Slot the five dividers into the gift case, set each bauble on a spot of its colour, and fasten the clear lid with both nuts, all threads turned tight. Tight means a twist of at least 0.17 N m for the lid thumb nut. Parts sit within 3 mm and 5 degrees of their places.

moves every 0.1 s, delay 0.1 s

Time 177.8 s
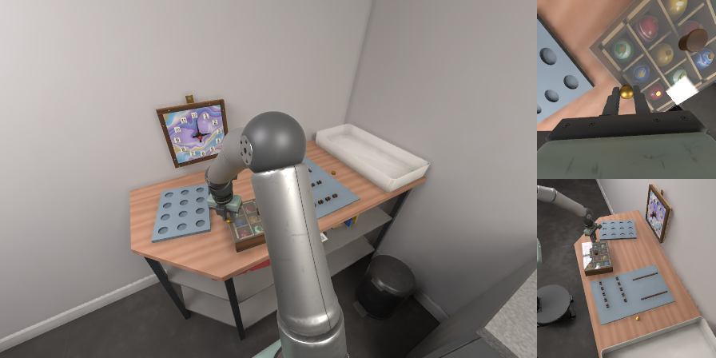C539 R463657381502599510597500477024e502540318

R501498504
R500499503
R500502501
R500504500
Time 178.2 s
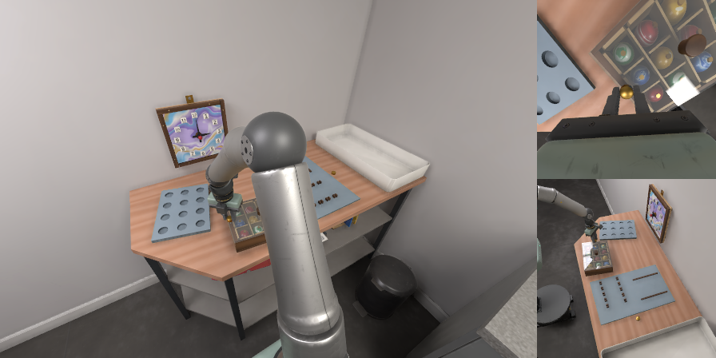C539 R463657382502599510597500477024e502541319

R500504500
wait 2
R500501500
R500499499
R501498499
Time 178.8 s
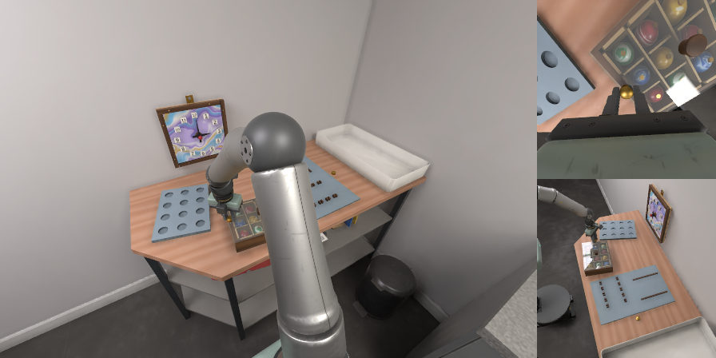C539 R463657382502599510597500477024e502541318

R502498498
R502500499
R501502500
R500504500
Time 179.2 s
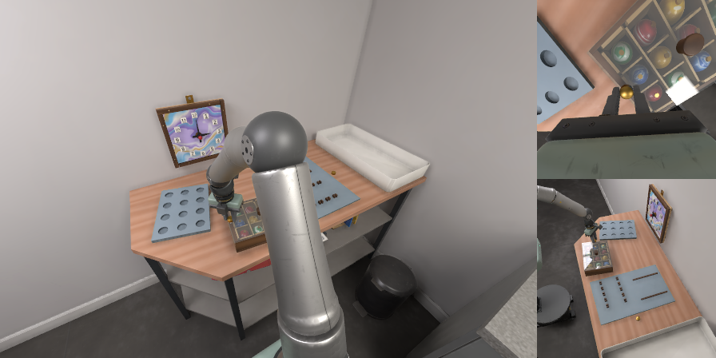C539 R464657381502599510597500477024e502540318

R500504500
R500503500
hold
hold
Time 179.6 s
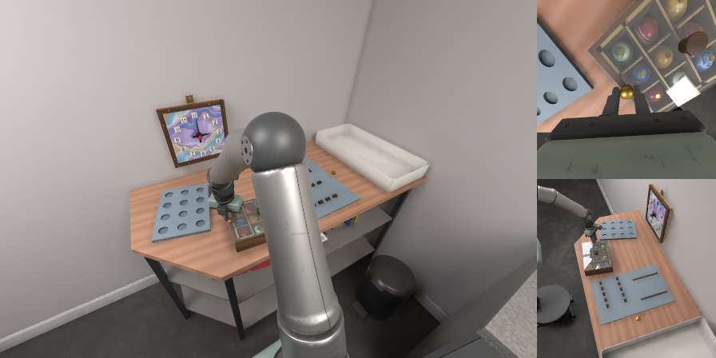C539 R464658381502599510597500477024e502541319

hold
hold
hold
R500501500500500500512
hold
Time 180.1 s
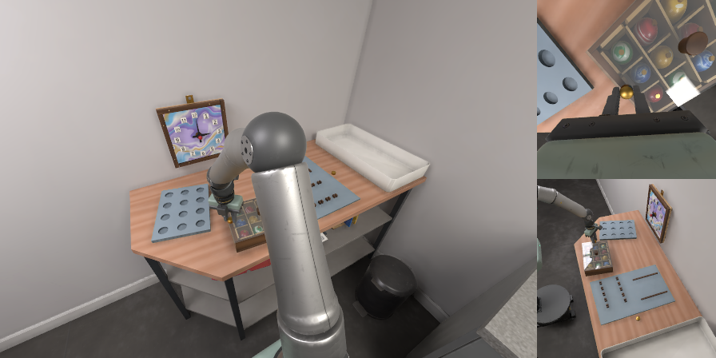C539 R464658381502599510597500477024e502541319

hold
R500500500
R500494500
R500485500
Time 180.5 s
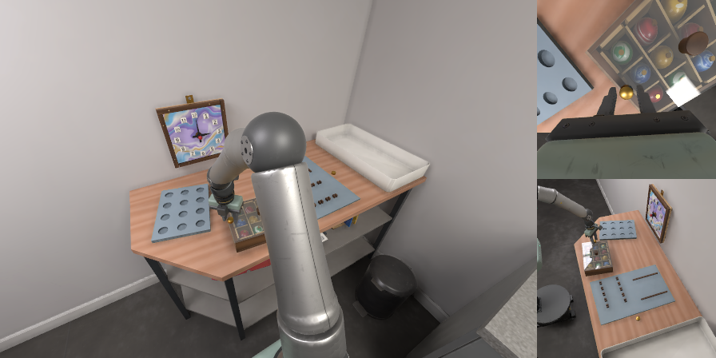C539 R464658381502599510597500477036e502541318

R501480501
R503482502
R510487508502500499500
R520491517504501499500
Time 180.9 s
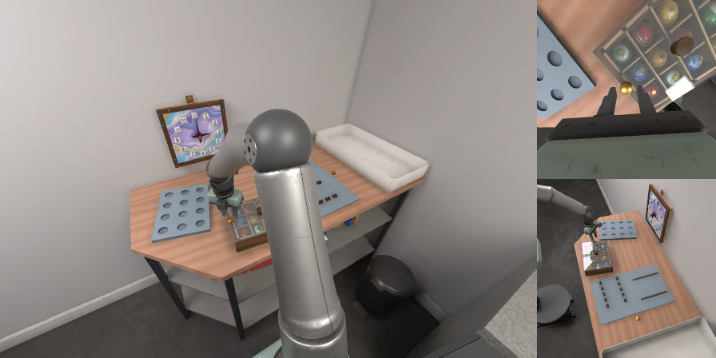C539 R466649383503599511597500477036e504538315

R531495525505502499500
R539497530506502499500
R543498533507502498500e515502506
R543499534507502498500
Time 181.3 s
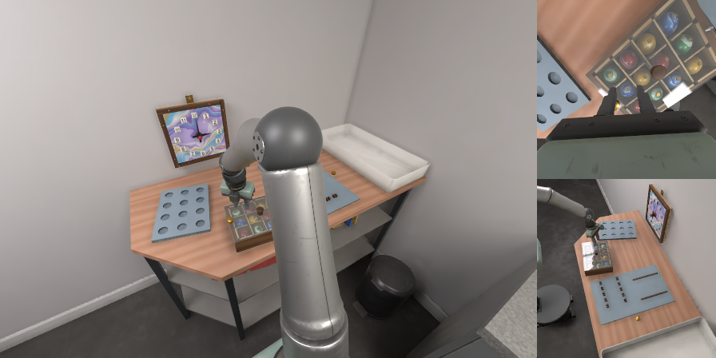C539 R482647395505598520597500474036e509538316

R543500534507502498500
R543499534507501498500
R543499534507502498500
R543499534507502498500
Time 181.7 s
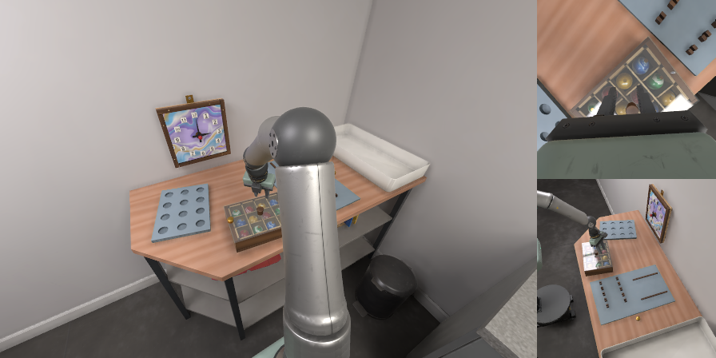C539 R498647409508596529596500472036e514540321

R543500533507502498500
R543499533508502498500
R543499534508502497504
R543499534507502497500
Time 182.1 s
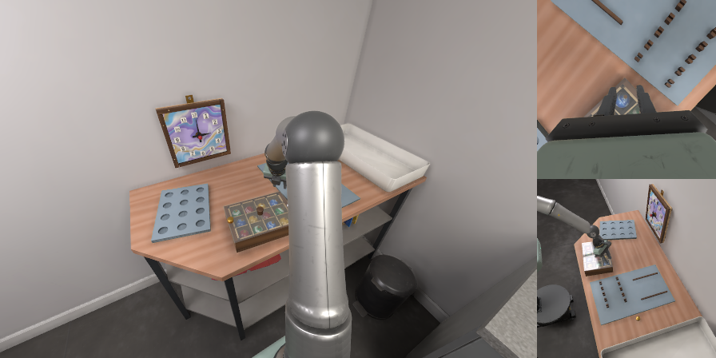C539 R520647425513591540595500469040e519544326

R543499533507502498500
R543499533507502498500
R543499534507502497500e518516516
R543499534507502497500
